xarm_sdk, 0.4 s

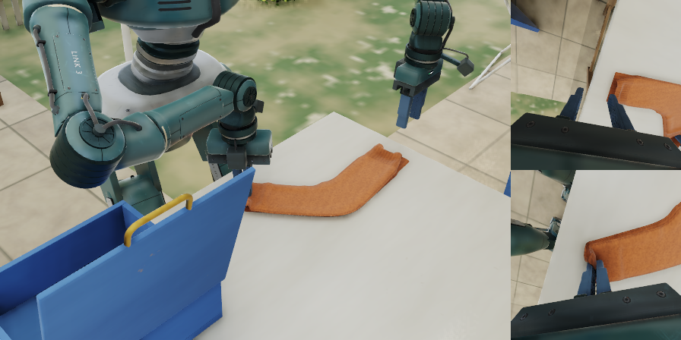R 267 -27 20, 6 5 -100, 73 68 8, 4. L 346 339 71, 2 -9 -100, 18 -98 10, 45. Base. Camera 996 -594 768, -62 50 -61, 63 78 0
right.set_servo_cartesian([267.3, -27.2, 20.4, 175.7, 0.1, 132.9])
right.set_gripper_position(34)
left.set_servo_cartesian([345.9, 339.0, 71.4, 174.5, 0.0, 10.7])
left.set_gripper_position(351)
base.move(0.0, 0.0, 0.0)

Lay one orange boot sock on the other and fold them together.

right.set_servo_cartesian([298.0, 1.7, 70.3, 179.6, 0.1, 138.0])
right.set_gripper_position(0)
left.set_servo_cartesian([346.0, 339.1, 71.4, 174.5, 0.0, 10.7])
base.move(-0.2, -0.1, 0.0)
